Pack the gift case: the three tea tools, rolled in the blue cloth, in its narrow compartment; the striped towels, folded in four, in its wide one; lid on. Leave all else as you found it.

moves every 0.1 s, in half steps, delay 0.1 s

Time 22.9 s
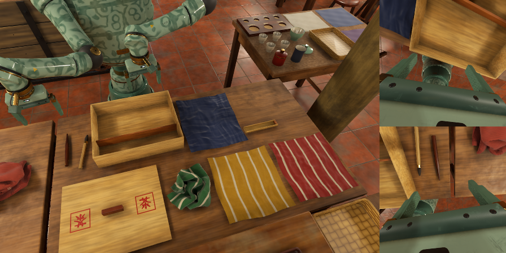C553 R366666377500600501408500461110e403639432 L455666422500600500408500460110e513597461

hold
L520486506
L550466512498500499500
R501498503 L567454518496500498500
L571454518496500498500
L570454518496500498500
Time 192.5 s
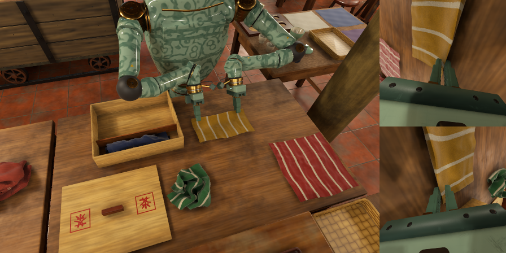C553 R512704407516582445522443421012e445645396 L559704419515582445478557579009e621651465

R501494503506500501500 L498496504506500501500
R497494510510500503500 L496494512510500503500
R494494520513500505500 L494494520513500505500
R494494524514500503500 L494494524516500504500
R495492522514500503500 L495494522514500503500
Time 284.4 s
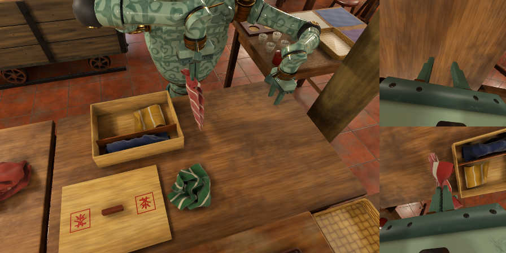C553 R502636399502600497404501473004e428579404 L591674411500600500474500596040e630631470

R434488502497502501500
R434488502496500500500
R434490502
R435494500498500499500
R437500497498500499500
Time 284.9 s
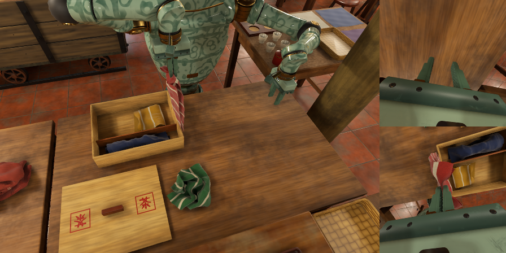C553 R483633399503600493404501473004e410581410 L591674411500600500474500596040e630631470

R437504497497500501500
R434504498497500501500
R434502498497500501500
R437502497497500501500
R437502497497500501500
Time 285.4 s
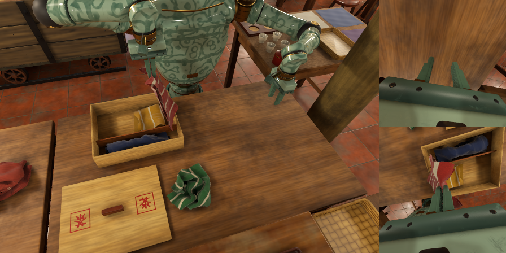C553 R465633398504600491404501473004e393588418 L591674411500600500474500596040e630631470

R436504499497500501500
R434504498497500501500
R435502496497500501500
R437502497497500501500
R437504497497500501500
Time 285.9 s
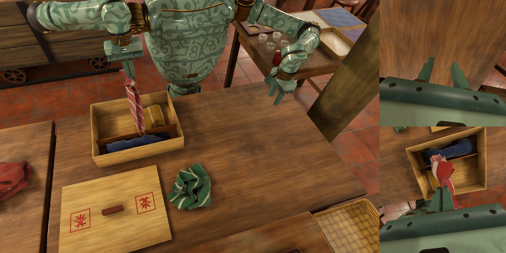C553 R447634397504599488404501473004e380599428 L591674411500600500474500596040e630631470

R442508500
R447510502
R451510504
R451512504
R450512501
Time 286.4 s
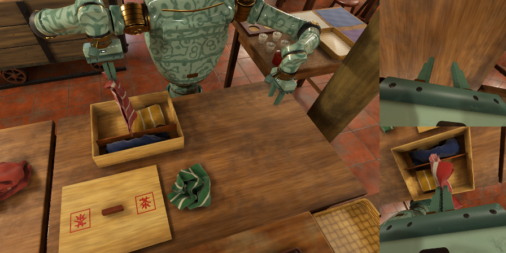C553 R432637397504599487404501473004e372610438 L591674411500600500474500596040e630631470

R450512501
R451512504
R451510504
R452510502
R453512503
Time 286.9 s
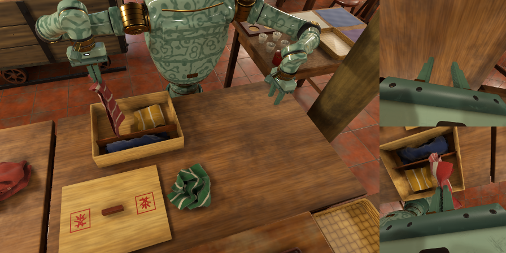C553 R418640397504599487404501473004e368620447 L591674411500600500474500596040e630631470

R462510501e490516529
R474508498
R479508498
R479508498
R479508498
